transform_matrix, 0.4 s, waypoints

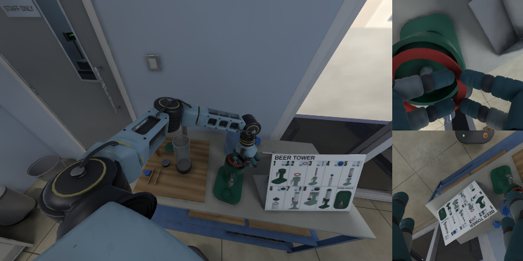R 365 -192 653, 0 0 -100, 0 100 0, 112, tips 19 -66 131, 19 66 131, -19 66 131, -19 -66 131. L 537 119 204, 0 -17 -99, 6 -98 17, 5, tips 19 10 109, 19 -11 108, -19 -10 108, -19 10 108. Base. Head 41 42. Camera 117 55 745, 55 49 -68, 66 -75 0
right matrix: -1.000 0.000 -0.002 0.365 0.000 1.000 0.001 -0.192 0.002 0.001 -1.000 0.653; gripper: 0.112; thumb: 0.019 -0.066 0.131; index: 0.019 0.066 0.131; middle: -0.019 0.066 0.131; ring: -0.019 -0.066 0.131
left matrix: 0.998 0.060 0.001 0.537 0.059 -0.984 -0.167 0.119 -0.009 0.167 -0.986 0.204; gripper: 0.005; thumb: 0.019 0.010 0.109; index: 0.019 -0.011 0.108; middle: -0.019 -0.010 0.108; ring: -0.019 0.010 0.108
base: 0.000 0.000 0.000
head: 0.723 0.740

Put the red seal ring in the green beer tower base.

right matrix: -1.000 0.000 -0.003 0.365 0.000 1.000 0.001 -0.192 0.003 0.001 -1.000 0.653
left matrix: 0.998 0.060 0.006 0.537 0.060 -0.984 -0.167 0.121 -0.004 0.167 -0.986 0.203; gripper: 0.000; thumb: 0.019 0.008 0.108; index: 0.019 -0.006 0.105; middle: -0.019 -0.007 0.106; ring: -0.019 0.008 0.107
head: 0.721 0.740
